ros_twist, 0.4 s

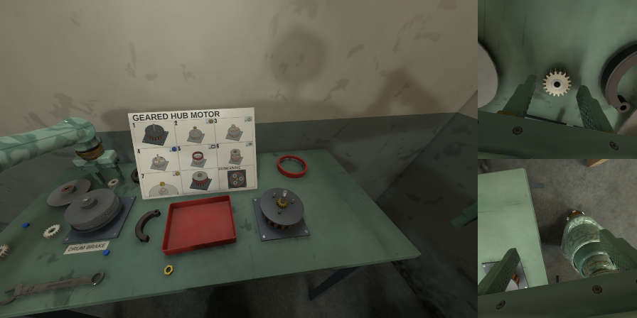R 318 -356 234, 0 -1 -100, -92 -38 1, 110. L 508 573 28, -1 0 -100, 36 -93 -1, 56. Base. Camera 174 15 484, 76 13 -64, 17 -99 0

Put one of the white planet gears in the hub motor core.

right_twist: {linear: {x: 0.000, y: 0.000, z: 0.000}, angular: {x: 0.00, y: 0.00, z: 0.00}}
right_gripper: {position: 0.110}
left_twist: {linear: {x: 0.000, y: 0.001, z: -0.035}, angular: {x: 0.00, y: 0.00, z: -0.01}}
left_gripper: {position: 0.056}
cmd_vel: {linear: {x: 0.000, y: 0.000}, angular: {z: 0.000}}
